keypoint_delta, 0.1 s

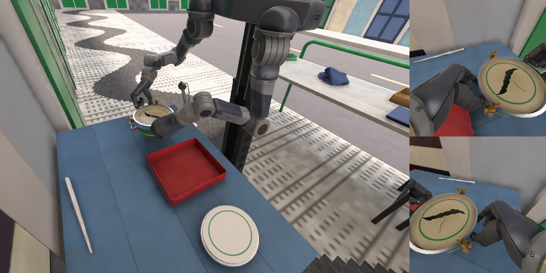R -241 466 733, 34 82 -46, -81 0 -59, 16, tips 13 25 124, 15 68 125, 6 44 72, -10 41 65, -22 40 59. L -148 468 593, -30 81 50, 85 -1 52, 16, tips 13 -25 124, 15 -68 125, 6 -44 73, -10 -40 65, -21 -39 58. Base. Camera 577, 4 64 77, 100 -7 0

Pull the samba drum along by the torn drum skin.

R500499500496501497504501503t502500500i500500500m500500500r500500500l500500500 L500499501497500498504500502t503499500i500500500m500500500r500500500l500500500 B496495497
